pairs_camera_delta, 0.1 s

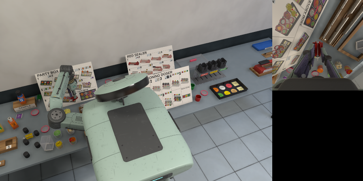R -463 37 1597, -1 70 72, 77 47 -44, 18. Base. Camera 2107, 0 -69 -72

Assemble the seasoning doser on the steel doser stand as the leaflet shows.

position x=+50 y=-24 z=+10 rotation rx=+0.3 ry=-1.8 rz=-2.5 grip=-2 | base forward=+0 left=+0 turn_left=+0.0
